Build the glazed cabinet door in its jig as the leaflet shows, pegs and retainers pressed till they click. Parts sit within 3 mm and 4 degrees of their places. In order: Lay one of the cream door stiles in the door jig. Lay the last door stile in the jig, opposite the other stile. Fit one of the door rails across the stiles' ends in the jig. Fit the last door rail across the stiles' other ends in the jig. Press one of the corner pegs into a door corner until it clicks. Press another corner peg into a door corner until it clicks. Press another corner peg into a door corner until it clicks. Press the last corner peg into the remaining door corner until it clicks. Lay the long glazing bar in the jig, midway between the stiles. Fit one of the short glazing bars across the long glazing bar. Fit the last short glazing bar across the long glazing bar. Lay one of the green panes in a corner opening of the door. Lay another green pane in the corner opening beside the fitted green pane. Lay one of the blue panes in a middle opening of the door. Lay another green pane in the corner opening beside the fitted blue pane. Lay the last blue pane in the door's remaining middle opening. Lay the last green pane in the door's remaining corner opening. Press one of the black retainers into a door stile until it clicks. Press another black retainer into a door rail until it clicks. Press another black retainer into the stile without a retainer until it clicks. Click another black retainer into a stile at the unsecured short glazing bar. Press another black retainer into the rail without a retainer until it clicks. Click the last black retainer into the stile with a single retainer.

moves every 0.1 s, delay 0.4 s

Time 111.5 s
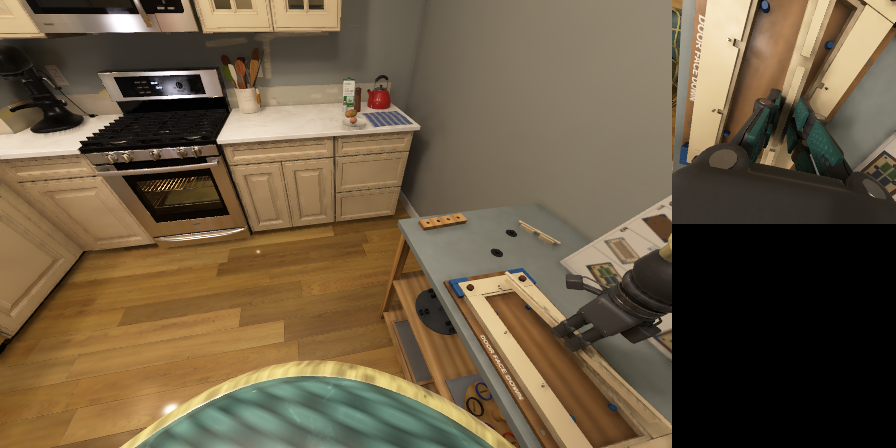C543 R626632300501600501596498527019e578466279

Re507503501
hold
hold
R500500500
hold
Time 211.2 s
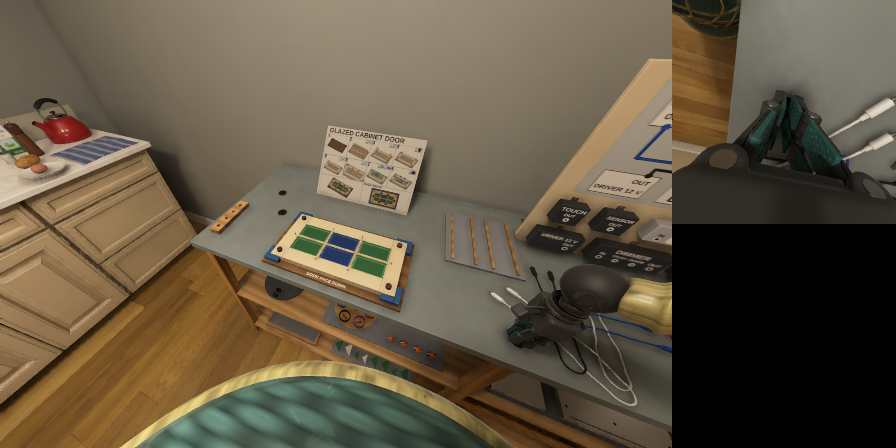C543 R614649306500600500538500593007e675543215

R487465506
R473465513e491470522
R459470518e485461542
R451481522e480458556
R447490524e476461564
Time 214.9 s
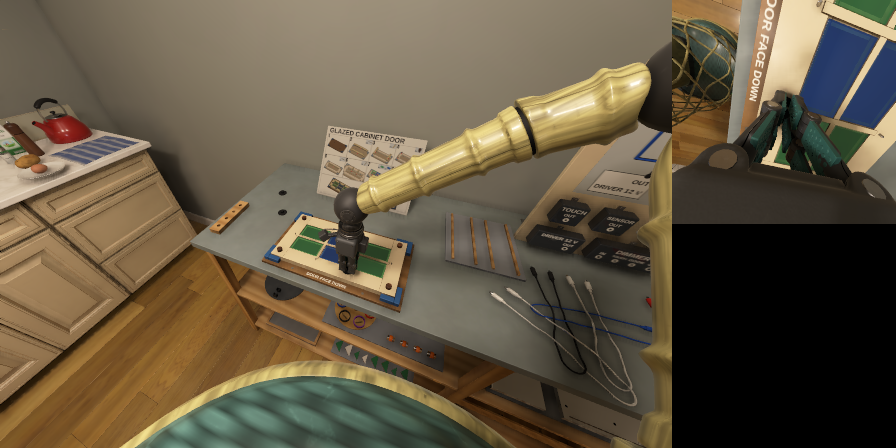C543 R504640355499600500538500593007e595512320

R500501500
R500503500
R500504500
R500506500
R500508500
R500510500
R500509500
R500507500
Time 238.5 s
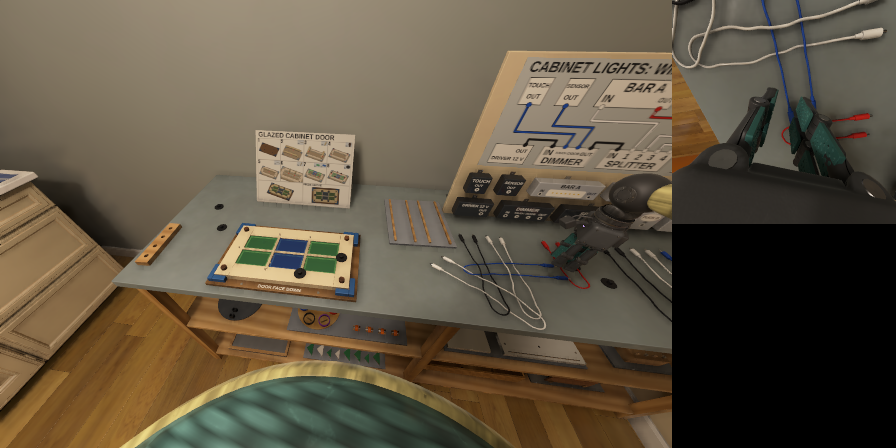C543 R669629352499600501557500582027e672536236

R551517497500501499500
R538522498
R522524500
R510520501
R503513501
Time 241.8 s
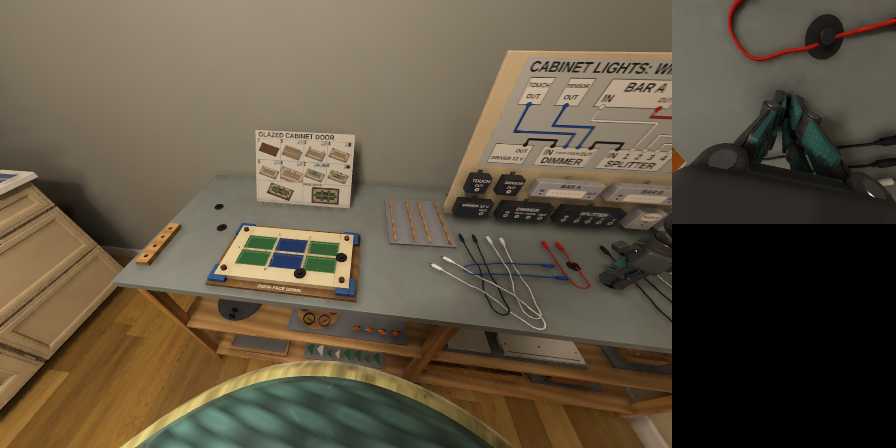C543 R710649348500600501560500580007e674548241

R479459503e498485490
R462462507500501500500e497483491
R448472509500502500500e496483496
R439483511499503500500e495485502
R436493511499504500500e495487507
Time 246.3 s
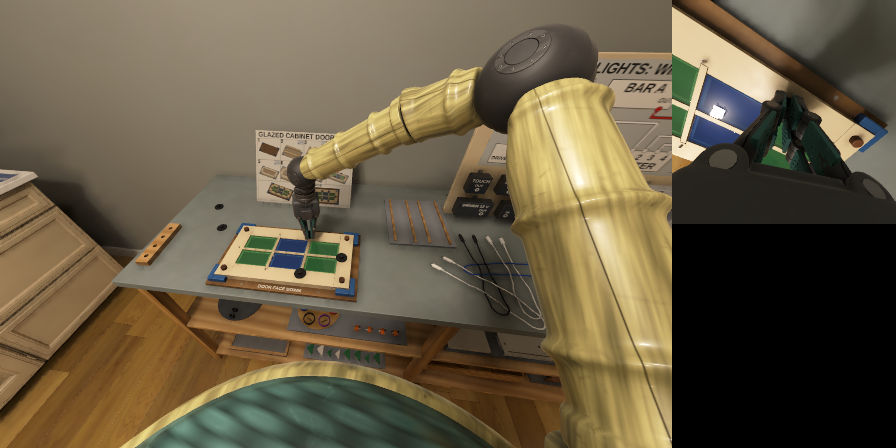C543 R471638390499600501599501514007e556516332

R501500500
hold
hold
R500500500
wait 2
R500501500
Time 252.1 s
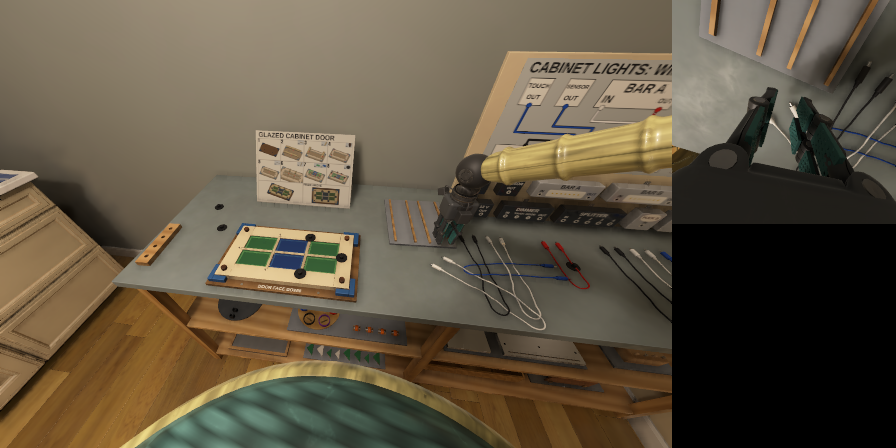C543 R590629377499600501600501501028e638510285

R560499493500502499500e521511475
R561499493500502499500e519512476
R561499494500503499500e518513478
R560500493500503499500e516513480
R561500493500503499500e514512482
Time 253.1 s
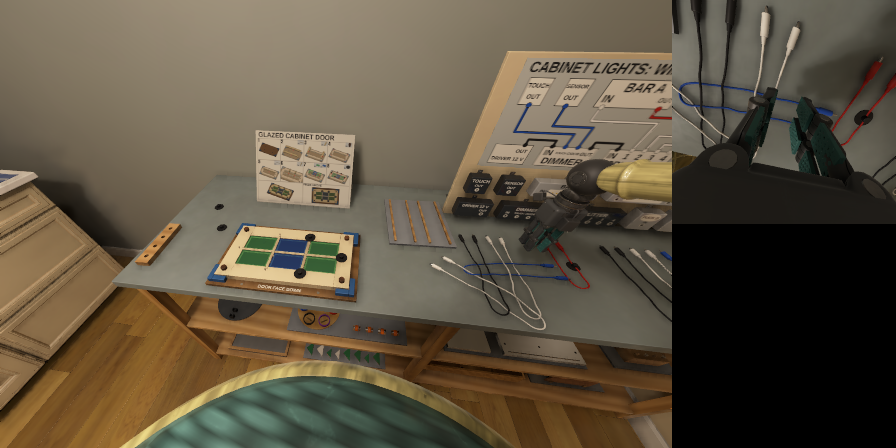C543 R657629369499600501600501491028e661523258

R550518495e507519501
R537523496
R522524498
R510521499
R503514500
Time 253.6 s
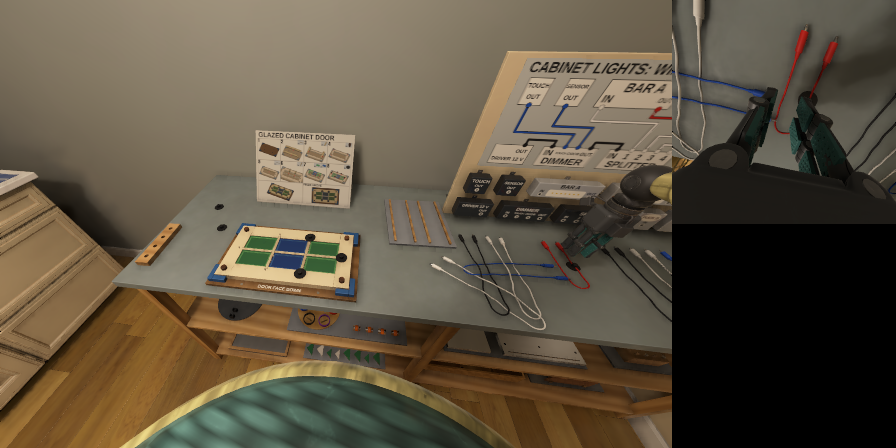C543 R686632366499600501599501488028e665530255

R500507501
hold
hold
hold
hold
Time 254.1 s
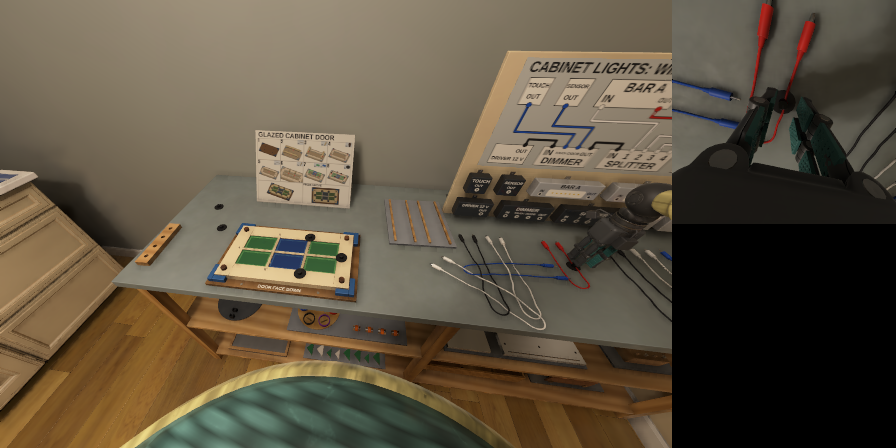C543 R695643365500600501599500488028e667538258

hold
R498499500
hold
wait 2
R499505500
R498511500
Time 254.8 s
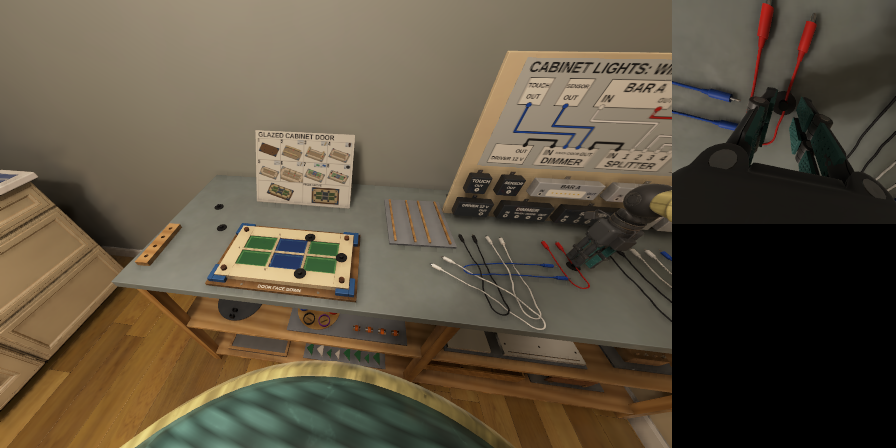C543 R695644365500600501599500488028e667537258

R499512500
R499508500
R499504500
hold
hold
R499499500500500500472
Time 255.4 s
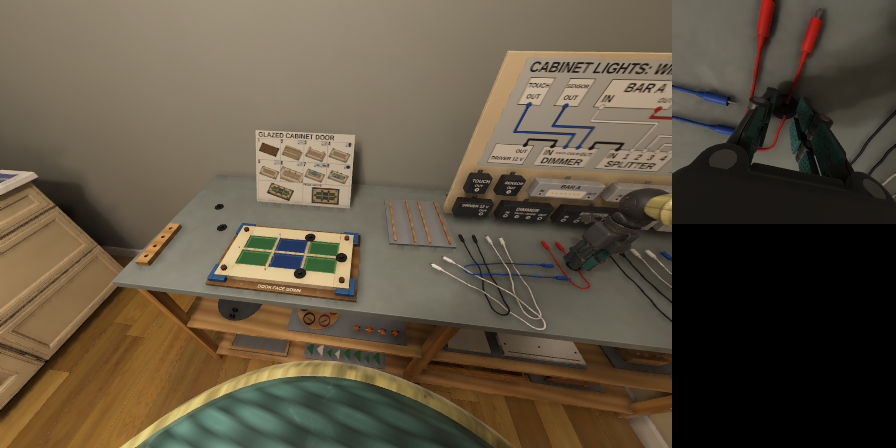C543 R695648364500600500599500488028e667539259

hold
hold
hold
hold
hold
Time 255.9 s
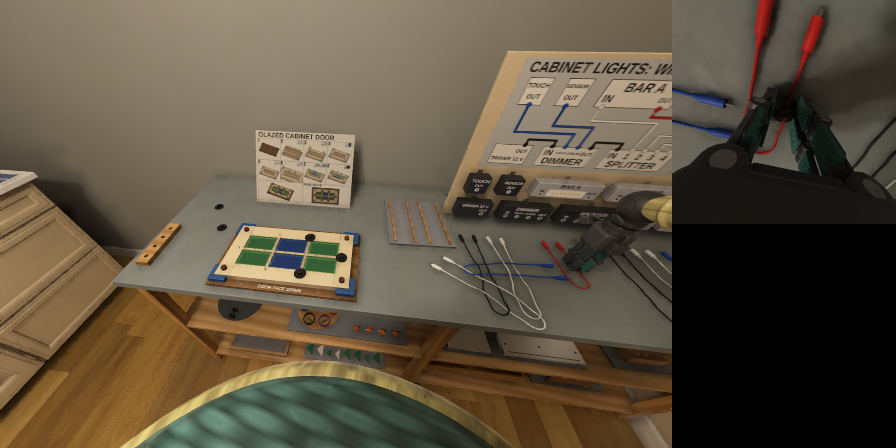C543 R695649365500600501599500488012e667539259

R496499500e502503498
R492499500e501500497
R490499500
R488499500
R490498500
R492498500
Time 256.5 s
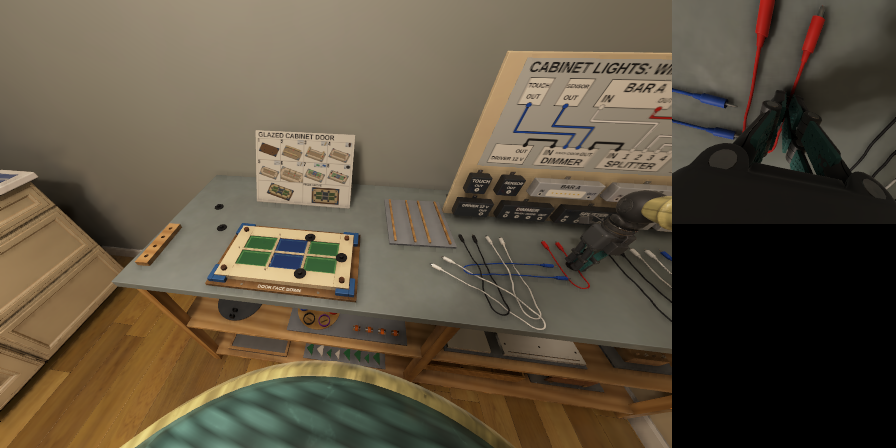C543 R694649365500600501599500488008e667540259

R495496500
R497493501
R497488501
R497484500
R496483499
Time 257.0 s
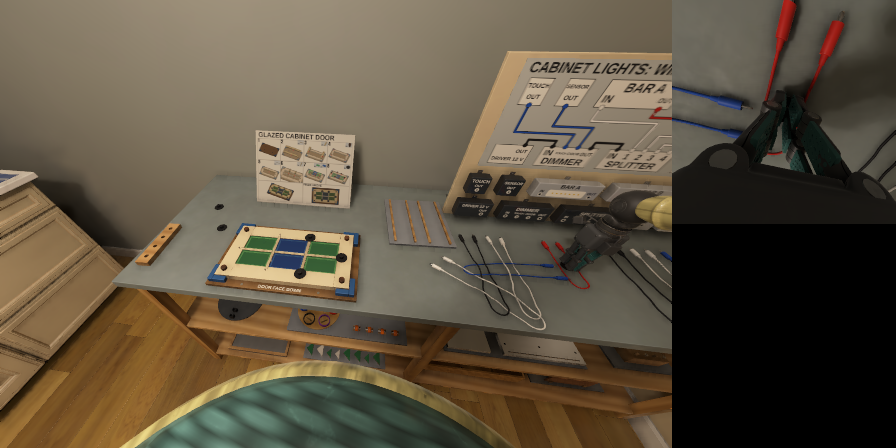C543 R689648365500600501599500488008e667538258

R495486500e500496495
R496492500
hold
hold
hold
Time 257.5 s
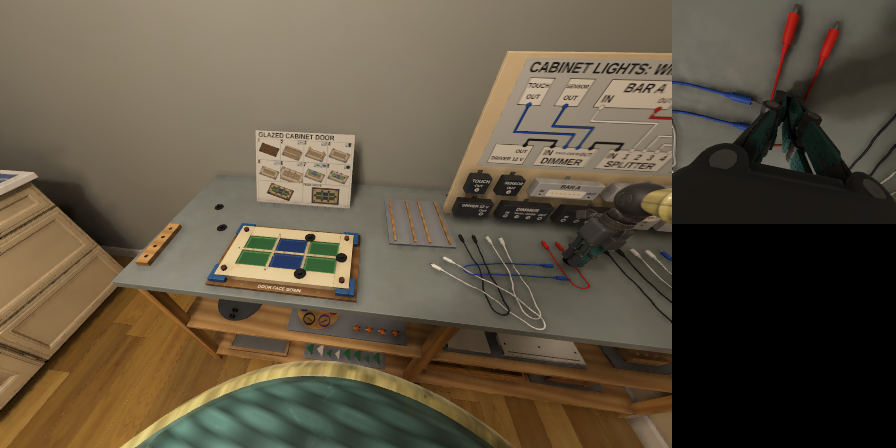C543 R688641365500600501599500488007e666534256

R499492500
R498484500
R492475498
R483472495
R470475492e498484485
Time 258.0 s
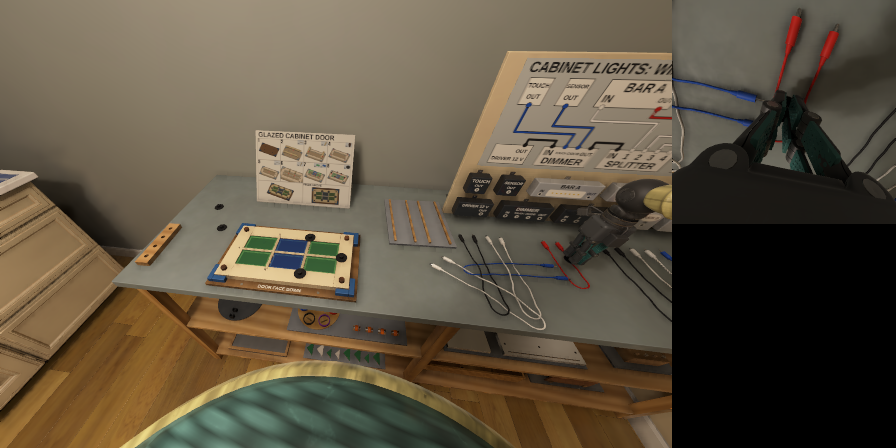C543 R687640365500600501599500488007e666534256

R458482489e498485485
R453489487e497486487
R451494487e497487490
R451498487e497489493
R451500487e496489495
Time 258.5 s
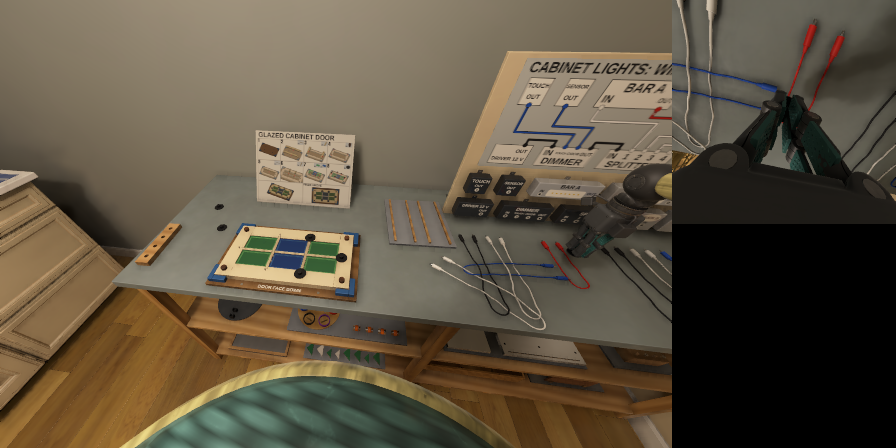C543 R675627362501600501599500488007e665526249

R453501488e496491497
R456502489e495491500
R464504490e496493502
R473505493e497495502
R483505496e499499503
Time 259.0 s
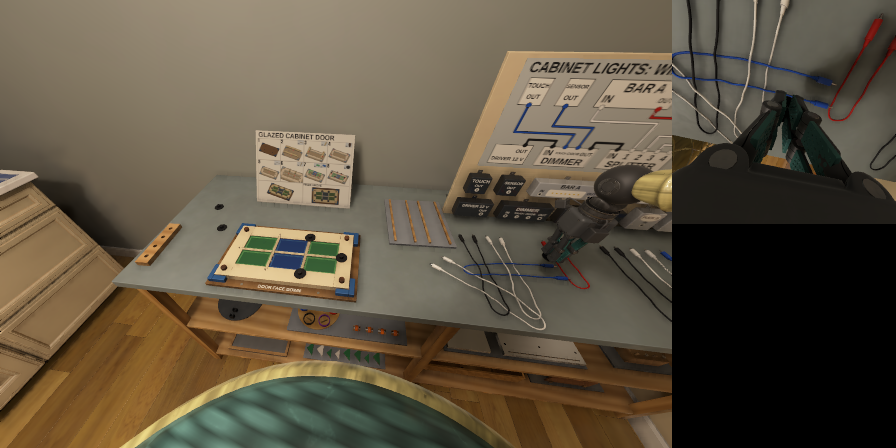C543 R652626355501600501599500488007e663520245

R491505498
R496503499
hold
hold
hold
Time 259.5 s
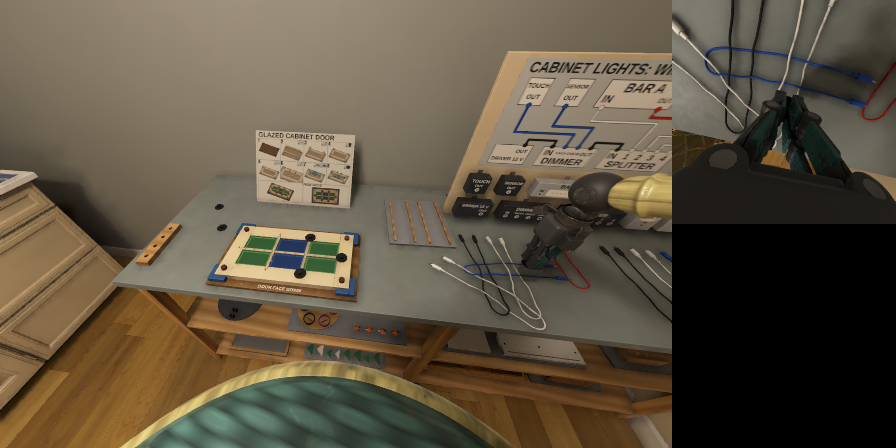C543 R636628351500600501599500488007e661517246

B500500502
B501500508
B501500517
B502500527
R498500501 B503500536
B503500544
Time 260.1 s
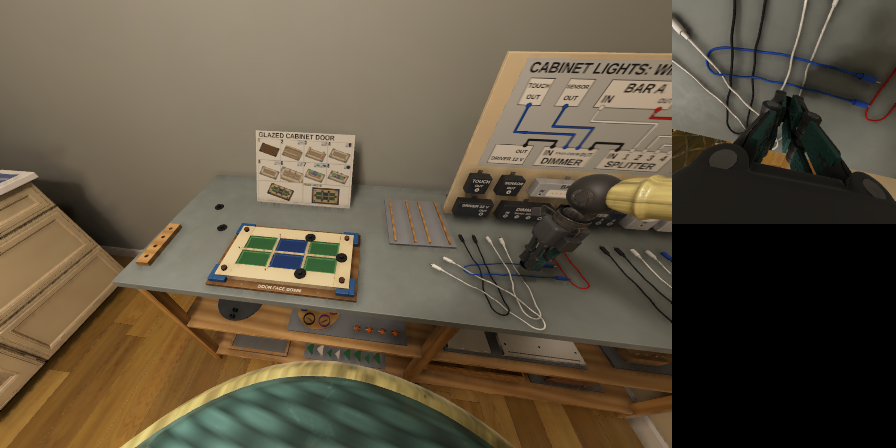C543 R636629351500600501599500488007e661517246

R499500501 B504500552
R499499501 B505500559
B505500565
R498500501 B505500571
B506500576
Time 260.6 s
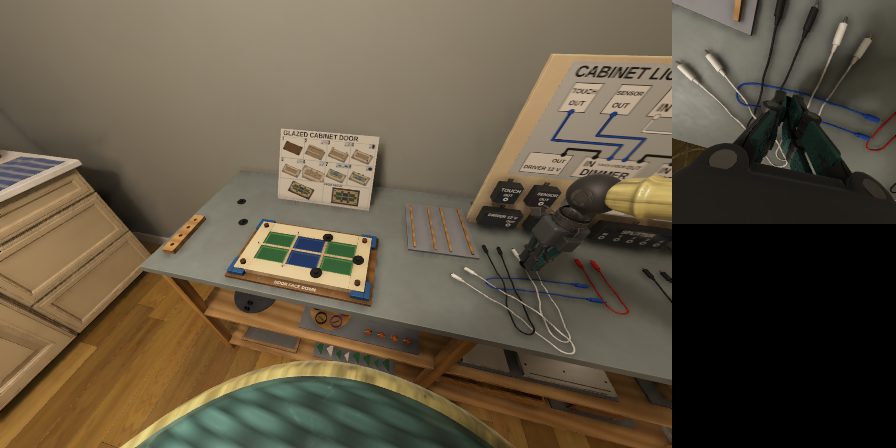C543 R636629351500600501599500488007e661517251

B506500579
R499499501 B506501581
B507501582
B507501581
B506500580
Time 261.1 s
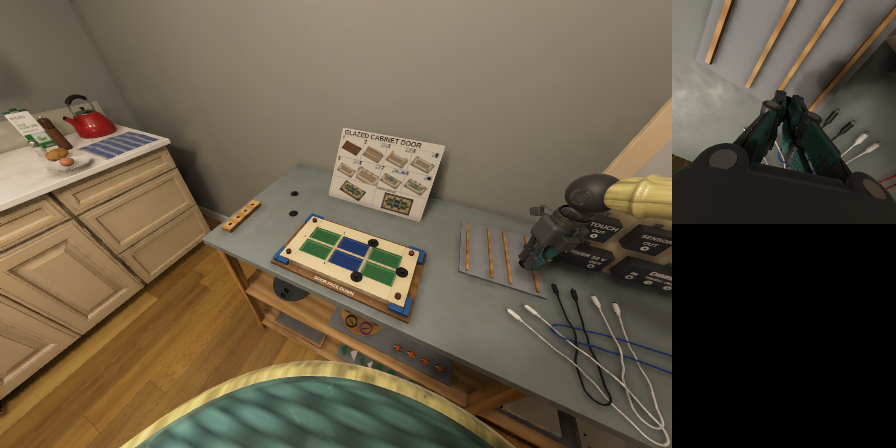C543 R636629352500600501599500488007e661517247

B506501578
B506500574
B505500570
B505500565
B505500559
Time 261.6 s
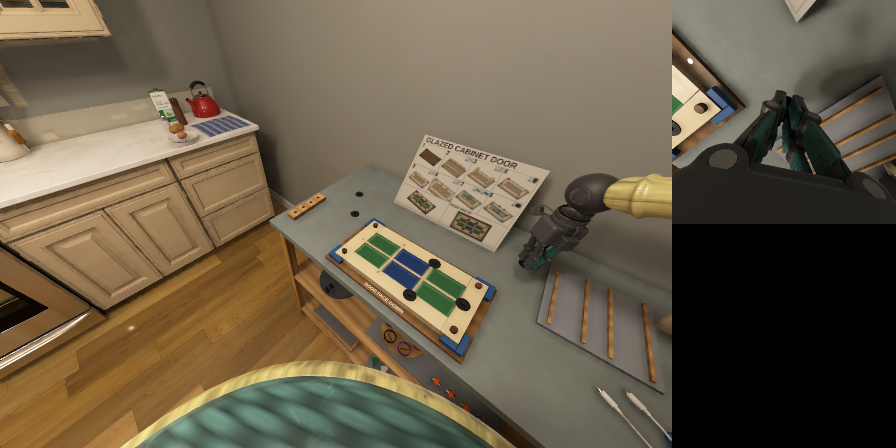C543 R636629352500600500599500488007e660517252

B504500552
R500500499 B503500544
B503500536
R500499498 B503500527
B502500517
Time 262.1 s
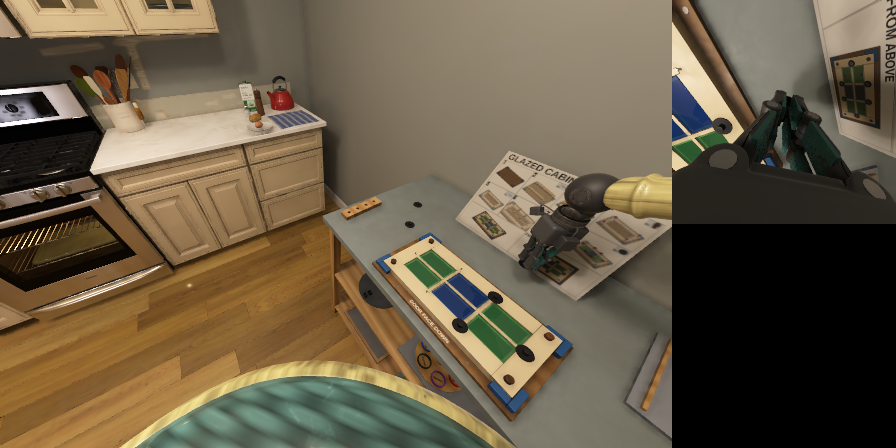C543 R636628352500600500599500488007e661517247

R501499498 B500500508
R501499498
hold
hold
hold
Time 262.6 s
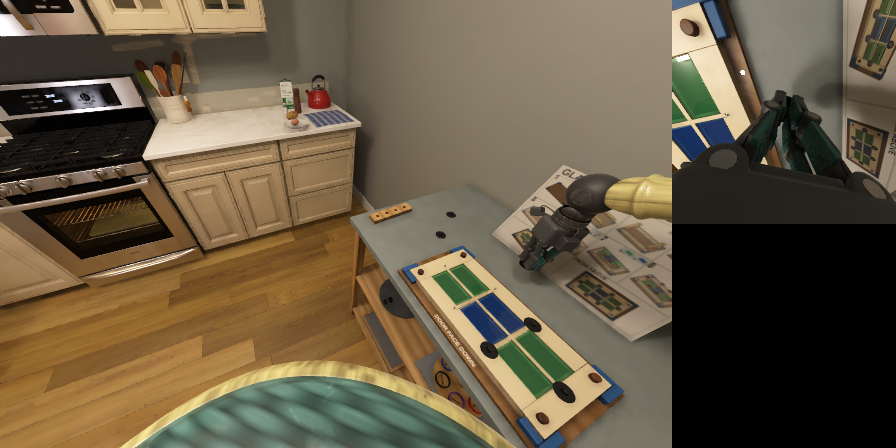C543 R636629351500600500599500488007e661517246

hold
hold
R493500496
R484501492
R474502486
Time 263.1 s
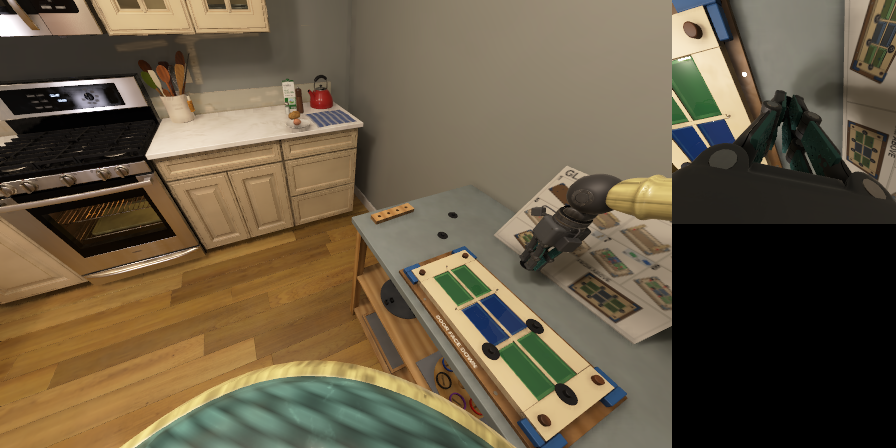C543 R636629351500600501599500488007e661517246

R466503482e497493498
R461505480e497494499
R462508480e496494502
R470512484e496497506
R479515490
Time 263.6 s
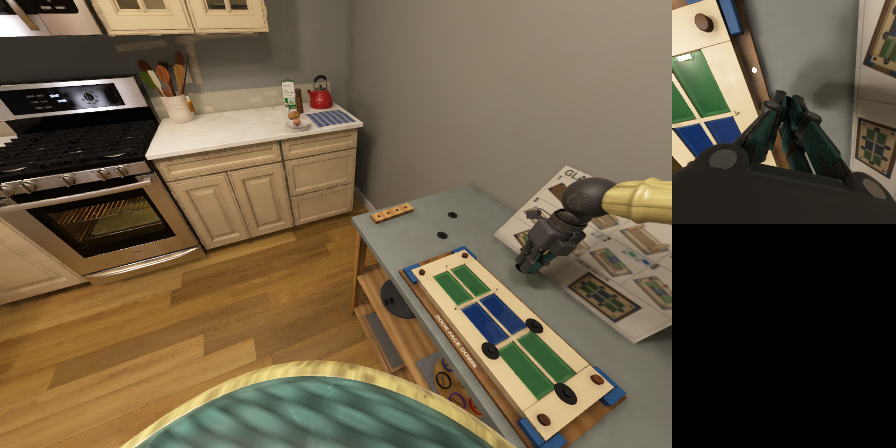C543 R628629347500600501599500488007e660514245

R489514494
R496510498
R499504499
hold
hold
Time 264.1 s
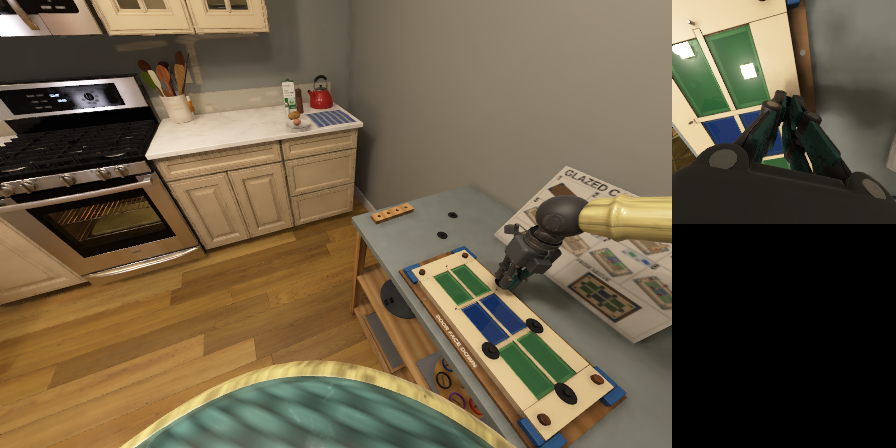C543 R613635339500600501599500488007e658512248

hold
R500500500
hold
R500500501
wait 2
R499500500
hold
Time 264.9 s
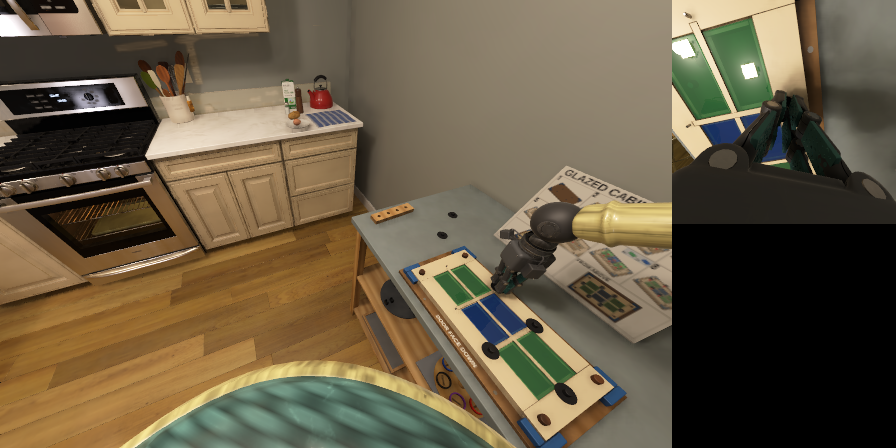C543 R612637338500600501599500488007e658513249

hold
R500500500
R501501499
R502502499
R501502500
R500503500
R499503500
R499504500
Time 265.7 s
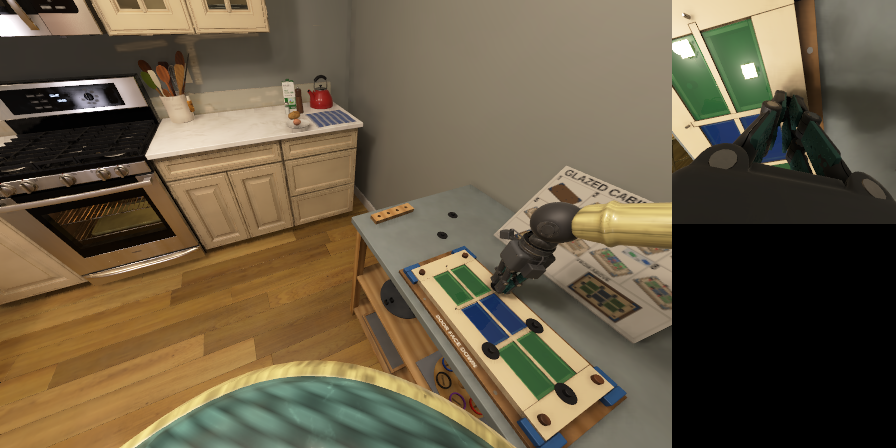C543 R613638338500600501599500488007e658513249

R499504500
hold
hold
hold
hold
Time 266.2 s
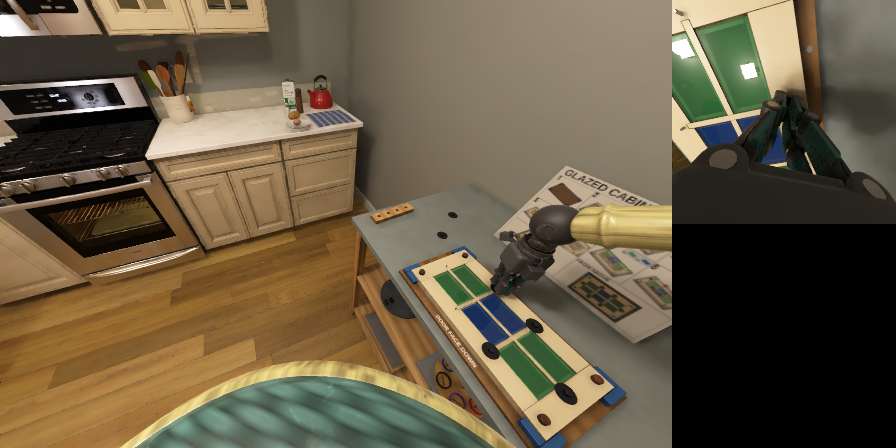C543 R613640338500600501599500488007e658514250

hold
R500502500
R500504500
R499505500e502504501
R499507500
R500509500
R500509500
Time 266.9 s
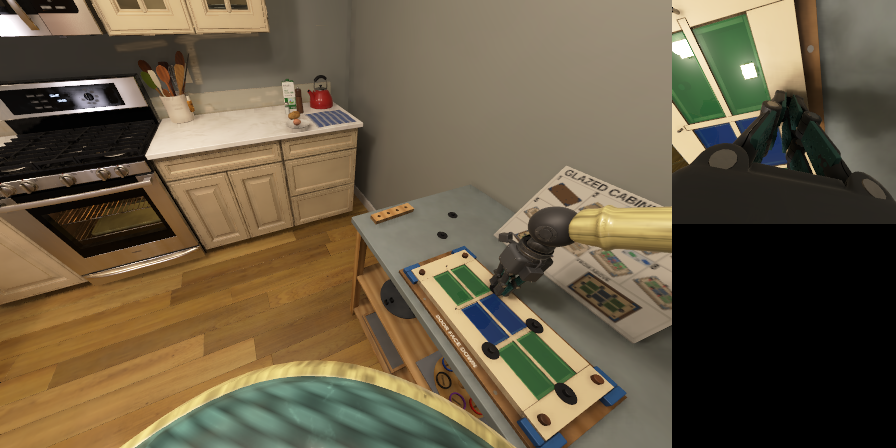C543 R613640338500600501599500488007e658514251

R500508500
R499506500
R499504500
R499501500
hold
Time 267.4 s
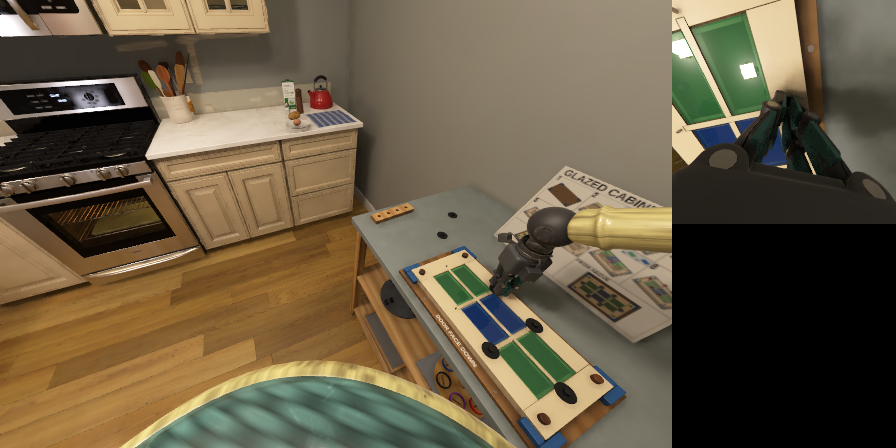C543 R613641339500600501599500488007e659514251

R500501500
hold
hold
R500501500500500500520
hold
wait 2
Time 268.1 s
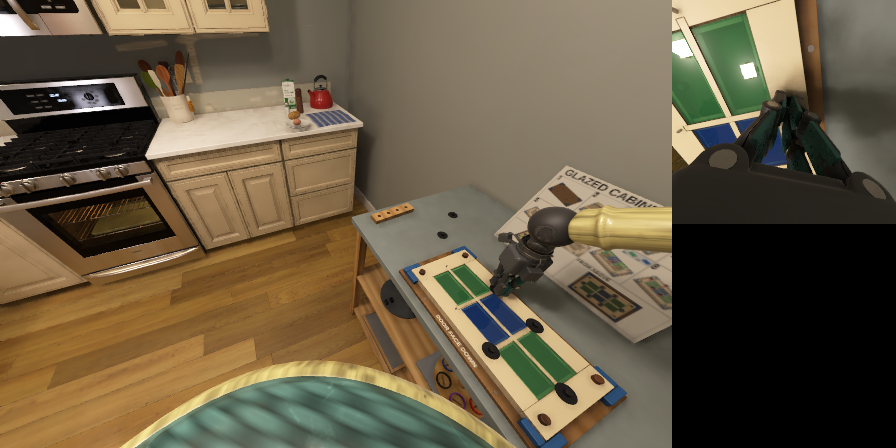C543 R613640338500600501599500488007e659514251

R499495502
R499487504
R500481514e498496501
R502478530e495497513
R503482546e489497527
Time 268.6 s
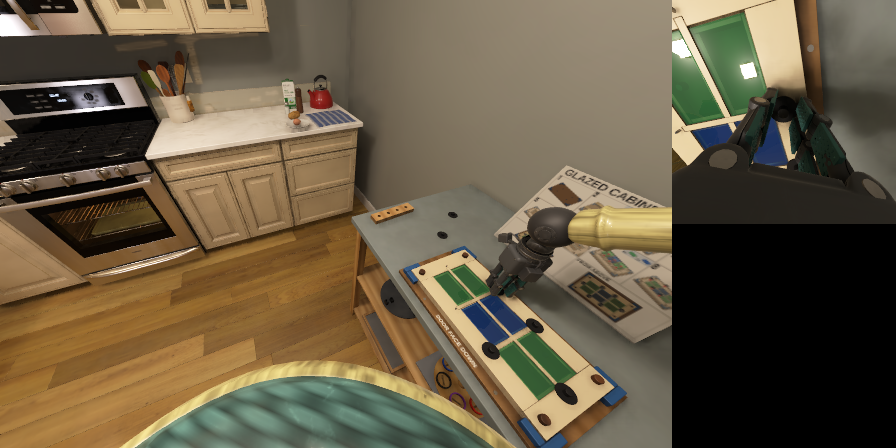C543 R613640338500600501599500488028e658514251

R503488557e485500539
R503494561e484505545
R504497562e483508546
R504500562e482512546
R504500563e481515545
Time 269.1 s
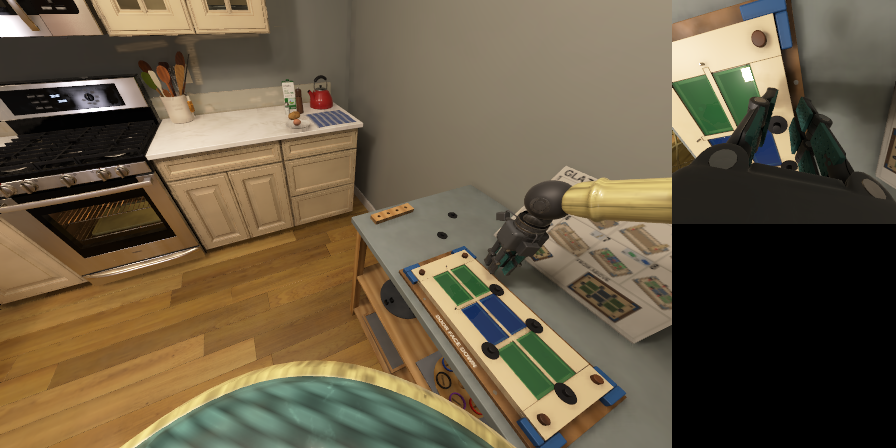C543 R614631357500600500599500488027e654512261

R504500563e480517545
R503500563e478519545
R503501563e476521545
R504504563e474525545
R505509559e474529542
